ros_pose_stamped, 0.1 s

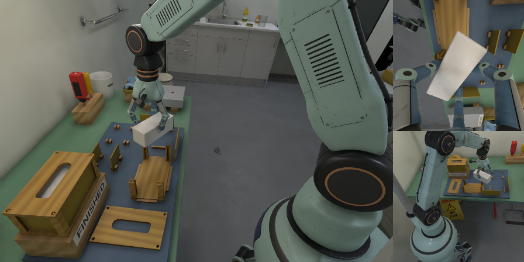R 501 41 190, 1 0 -100, 100 7 1, 61, tips 0 -46 147, 29 18 145, -30 18 145. Base. Camera 63 403 572, 46 -66 -59, -78 -61 8
pose: {position: {x: 0.5008, y: 0.0407, z: 0.1903}, orientation: {x: 0.681, y: 0.732, z: 0.003, w: 0.001}}
gripper: {position: 0.0610}
thumb: {thumb_x: 0.0000, thumb_y: -0.0463, thumb_z: 0.1467}
index: {index_x: 0.0293, index_y: 0.0180, index_z: 0.1452}
middle: {middle_x: -0.0296, middle_y: 0.0182, middle_z: 0.1453}
base: {forward: 0.0000, left: 0.0000, turn_left: 0.000}

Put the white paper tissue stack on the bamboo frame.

pose: {position: {x: 0.4767, y: 0.0683, z: 0.1952}, orientation: {x: 0.589, y: 0.808, z: 0.003, w: -0.004}}
gripper: {position: 0.0465}
thumb: {thumb_x: 0.0000, thumb_y: -0.0359, thumb_z: 0.1454}
index: {index_x: 0.0263, index_y: 0.0100, index_z: 0.1443}
middle: {middle_x: -0.0286, middle_y: 0.0122, middle_z: 0.1453}
base: {forward: -0.0001, left: 0.0000, turn_left: 0.000}
